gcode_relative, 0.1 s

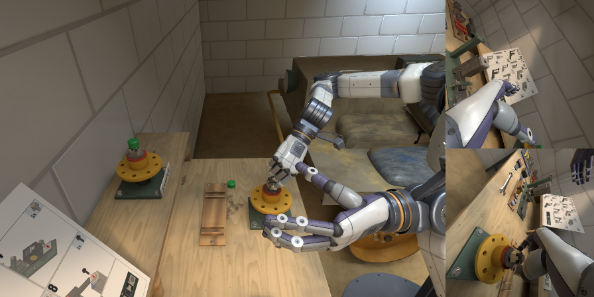R 533 -90 135, 51 -12 -85, 26 97 2, 17, tips 15 25 124, 15 69 125, 7 45 62, -10 42 56, -22 42 51. L 566 207 370, 86 -49 15, -51 -85 15, 96, tips 15 12 123, 21 -106 124, 4 -106 125, -13 -107 122, -28 -104 102. Base. Camera 647 511 658, 4 -83 -56, -100 -2 -4

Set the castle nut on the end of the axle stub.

T1 G91 G1 X1.6 Y3.1 Z0.0 A-0.1 B3.7 C-0.3 S33.6
T1 M100 (thumb) -0.1 -10.4 -0.5
T1 M100 (index) 0.0 7.7 -0.1
T1 M100 (middle) 0.0 -0.5 3.5
T1 M100 (ring) 0.2 -1.8 2.4
T1 M100 (little) -0.1 -1.6 1.3
